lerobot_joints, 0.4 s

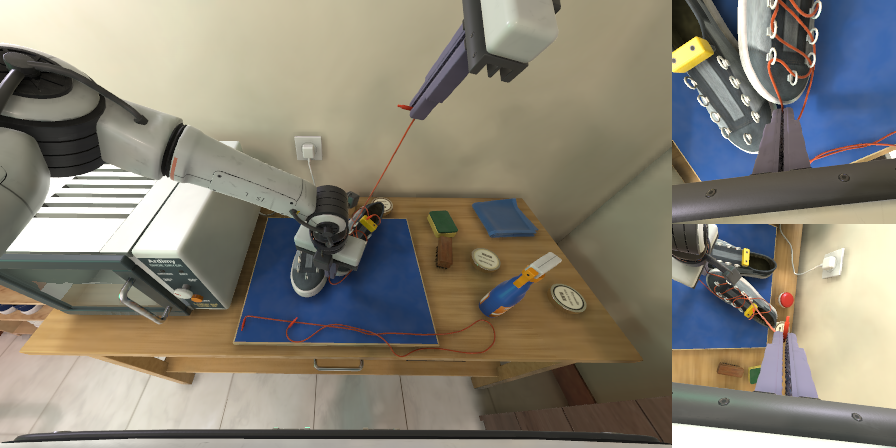R joints 105 39 -68 103 88 -95 -25, 517 -128 458, 46 20 -86, 88 -6 46, 5. L joints 101 7 -124 97 -92 56 69, 441 13 97, 15 0 -99, -35 -93 -5, 2. Torso joints 362. Base. Head 0 49. Camera 148 0 609, 66 0 -75, 0 -100 0
{"right_j1.pos": 104.7, "right_j2.pos": 39.1, "right_j3.pos": -67.8, "right_j4.pos": 102.5, "right_j5.pos": 88.2, "right_j6.pos": -95.0, "right_j7.pos": -25.4, "right_grip.pos": 4, "left_j1.pos": 101.3, "left_j2.pos": 6.7, "left_j3.pos": -124.4, "left_j4.pos": 96.9, "left_j5.pos": -91.8, "left_j6.pos": 55.8, "left_j7.pos": 69.2, "left_grip.pos": 1, "t1.pos": 362.2, "forward.pos": 0.0, "left.pos": 0.0, "turn_left.pos": 0.0, "pan.pos": 0.1, "tilt.pos": 48.7}

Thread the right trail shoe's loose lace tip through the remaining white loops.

{"right_j1.pos": 104.7, "right_j2.pos": 39.1, "right_j3.pos": -67.8, "right_j4.pos": 102.5, "right_j5.pos": 88.2, "right_j6.pos": -95.0, "right_j7.pos": -25.4, "right_grip.pos": 0, "left_j1.pos": 101.2, "left_j2.pos": 6.8, "left_j3.pos": -124.4, "left_j4.pos": 96.9, "left_j5.pos": -91.8, "left_j6.pos": 55.8, "left_j7.pos": 68.9, "left_grip.pos": 0, "t1.pos": 362.2, "forward.pos": -0.2, "left.pos": 0.0, "turn_left.pos": 0.0, "pan.pos": 0.0, "tilt.pos": 48.6}
